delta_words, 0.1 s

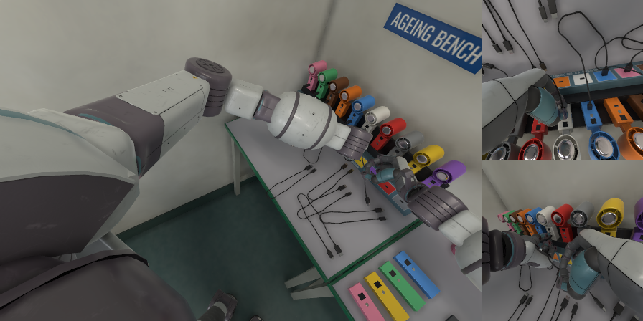R 438 621 396, -48 71 52, 73 0 68, 0, tips 24 43 133, 30 59 133, 9 56 79. L 463 611 544, 66 10 74, -7 -98 20, 0, tips 21 -47 153, 26 -69 155, 9 -55 80. Base. Camera 743, 0 82 57, 100 0 0

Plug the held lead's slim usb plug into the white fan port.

R right 0t501509496i500495497m500500500 L right 0 open 9t501512501i497488500m500501511 B500500500
